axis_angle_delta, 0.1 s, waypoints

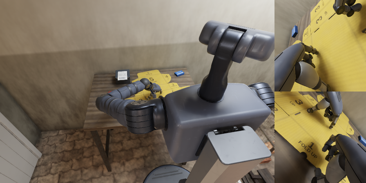R 395 -53 23, 6 2 -100, 95 30 7, 28, tips 16 17 107, 16 77 107, 6 44 74, -10 40 66, -22 39 60. L 552 42 12, 22 7 -97, -34 94 -1, 72, tips 15 13 123, 15 -105 124, 6 -44 74, -10 -40 66, -22 -39 60. Base. Camera -278 274 873, 72 -9 -69, -16 -99 -4

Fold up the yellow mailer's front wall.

right position: -0.2 6.2 -1.1; rotation: 0.13 -0.31 -0.94 2.6; gripper: 2.8; thumb: 0.0 0.0 -0.1; index: 0.0 0.0 0.0; middle: 0.0 0.0 -0.2; ring: 0.0 0.0 0.0; little: 0.0 0.0 0.0
left position: -0.5 0.3 -2.5; rotation: 0.12 0.97 0.23 1.3; gripper: 5.8; thumb: 1.3 -1.8 0.4; index: 0.5 1.4 0.3; middle: 0.0 0.0 0.1; ring: 0.0 0.0 0.1; little: 0.0 0.0 0.0
base: 0.0 0.0 0.0
